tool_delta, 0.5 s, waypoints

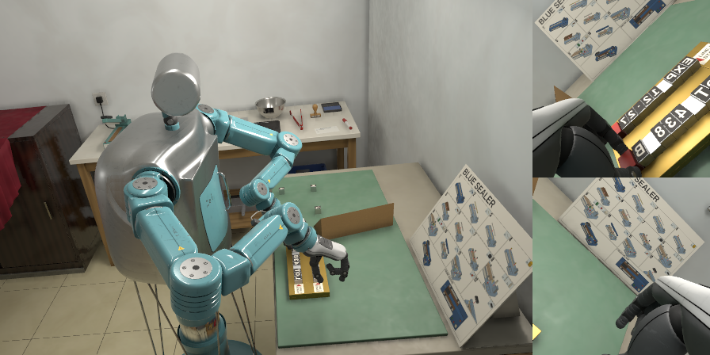R 87 769 852, 1 100 0, 100 -1 0, 23, tips 15 20 124, 15 73 125, 6 43 74. L 4 867 1120, 1 100 0, -100 1 -1, 7, tips 16 -31 123, 16 -62 124, 7 -45 63. Base. Camera 912, -5 48 87, 100 10 0

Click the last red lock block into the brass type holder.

R500500500500500500501t500500500i500500500m500500500 L499500513500500500493t505460479i508537479m500500500 B500500500
